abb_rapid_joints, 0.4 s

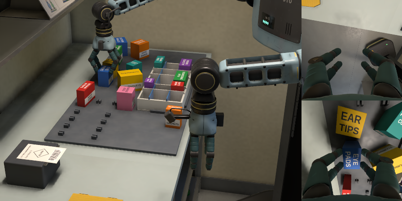R joints 75 68 -90 68 -90 75 40, 493 -508 76, 0 0 -100, -77 64 0, 40, tips 19 -27 131, 19 28 131, -19 28 131, -19 -28 131. L joints 89 43 -97 76 -89 82 -87, 559 259 135, 0 0 -100, -51 -86 0, 49, tips 19 32 131, 19 -32 131, -19 -32 131, -19 32 131. Torso joints 679. Base. Camera 1155 1121 810, -42 -79 -45, -89 47 0
T_ROB_R: MoveAbsJ [75.2,67.8,-89.7,67.8,-90.0,75.1,39.6], vmax, fine, tool0;
T_ROB_R: g_MoveTo 39.5;
T_ROB_R: Set_thumb [18.6,-27.3,131.3];
T_ROB_R: Set_index [18.6,28.5,131.3];
T_ROB_R: Set_middle [-18.6,28.0,131.5];
T_ROB_R: Set_ring [-18.6,-28.1,131.0];
T_ROB_L: MoveAbsJ [89.0,42.8,-97.5,76.4,-89.0,81.9,-87.3], vmax, fine, tool0;
T_ROB_L: g_MoveTo 48.5;
T_ROB_L: Set_thumb [18.6,32.5,130.6];
T_ROB_L: Set_index [18.6,-32.3,131.0];
T_ROB_L: Set_middle [-18.6,-32.4,131.0];
T_ROB_L: Set_ring [-18.6,32.2,131.0];
Set_torso [678.8];
Set_base [0.0,0.0,0.0];

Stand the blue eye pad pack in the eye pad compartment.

T_ROB_R: MoveAbsJ [76.6,68.9,-89.2,69.4,-90.3,77.0,40.2], vmax, fine, tool0;
T_ROB_R: g_MoveTo 23.3;
T_ROB_R: Set_thumb [18.7,-23.0,130.4];
T_ROB_R: Set_index [18.6,21.4,129.4];
T_ROB_R: Set_middle [-18.6,20.2,129.5];
T_ROB_R: Set_ring [-18.6,-21.9,130.1];
T_ROB_L: Set_thumb [18.6,32.3,130.6];
T_ROB_L: Set_index [18.6,-32.6,131.0];
T_ROB_L: Set_middle [-18.6,-32.5,131.1];
T_ROB_L: Set_ring [-18.6,32.3,131.1];
Set_base [0.1,0.1,0.0];
